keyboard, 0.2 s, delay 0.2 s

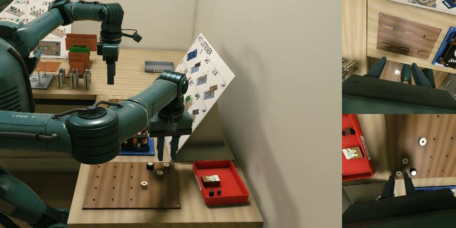R 27 542 804, 0 100 1, -97 0 -26, 25. L -169 453 1123, 0 100 0, 8 0 -100, 68. Base. Camera 584, 3 46 89, 100 -7 0

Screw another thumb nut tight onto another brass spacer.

R> d1 f11 s1
